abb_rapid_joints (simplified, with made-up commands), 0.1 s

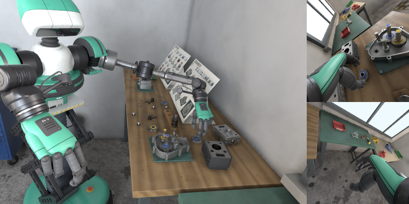R joints 66 48 -26 98 55 -95 20, 578 -298 223, -1 0 -100, 100 7 -1, 58, tips 15 10 125, 24 83 125, 6 84 126, -10 40 66, -22 39 59. L joints 75 47 -58 59 92 -65 -39, 650 325 57, -1 -1 -100, -75 66 0, 53, tips 16 -13 124, 24 -81 126, 7 -81 126, -10 -40 66, -22 -39 60. Torso joints 235. Base. Camera 911 -485 574, -49 76 -43, 81 58 10
T_ROB_R: MoveAbsJ [66.3,48.1,-26.2,97.6,54.8,-95.4,20.1], v10, fine, tool0;
T_ROB_R: g_MoveTo 58.3;
T_ROB_R: Set_thumb [15.4,10.1,124.8];
T_ROB_R: Set_index [23.9,82.9,125.3];
T_ROB_R: Set_middle [6.2,83.9,125.6];
T_ROB_R: Set_ring [-9.8,40.4,66.1];
T_ROB_R: Set_little [-21.6,39.4,59.2];
T_ROB_L: MoveAbsJ [75.1,47.3,-57.6,59.3,92.1,-65.4,-38.5], v10, fine, tool0;
T_ROB_L: g_MoveTo 52.9;
T_ROB_L: Set_thumb [15.5,-13.1,124.5];
T_ROB_L: Set_index [24.1,-80.9,125.7];
T_ROB_L: Set_middle [6.6,-81.1,125.5];
T_ROB_L: Set_ring [-10.1,-40.4,66.2];
T_ROB_L: Set_little [-21.5,-39.2,59.7];
Set_torso [235.0];
Set_base [0.0,0.0,0.0];

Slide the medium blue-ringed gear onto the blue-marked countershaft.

T_ROB_R: g_MoveTo 58.5;
T_ROB_R: Set_thumb [15.3,10.3,124.8];
T_ROB_R: Set_index [23.9,83.1,125.3];
T_ROB_R: Set_middle [6.2,83.8,125.6];
T_ROB_R: Set_ring [-9.9,40.1,65.7];
T_ROB_R: Set_little [-21.5,39.4,59.3];
T_ROB_L: MoveAbsJ [74.8,47.2,-58.6,58.2,91.5,-63.2,-37.4], v150, fine, tool0;
T_ROB_L: g_MoveTo 52.7;
T_ROB_L: Set_thumb [15.6,-13.0,124.5];
T_ROB_L: Set_index [24.1,-81.1,125.7];
T_ROB_L: Set_middle [6.6,-81.2,125.5];
T_ROB_L: Set_ring [-10.2,-40.3,65.4];
T_ROB_L: Set_little [-21.3,-39.3,59.8];
Set_base [0.0,0.2,0.0];
